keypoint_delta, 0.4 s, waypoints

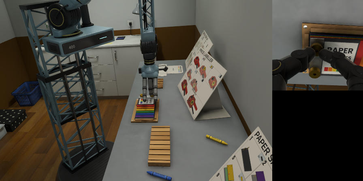R 35 625 1232, 0 100 -1, -11 -1 -99, 5, tips 0 -16 176, 30 125 157, 0 12 176, -30 123 159. Camera 704, -4 44 90, 100 9 0

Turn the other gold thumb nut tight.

R501517502498500495498501506t500506500i500500500m500498502r500502498
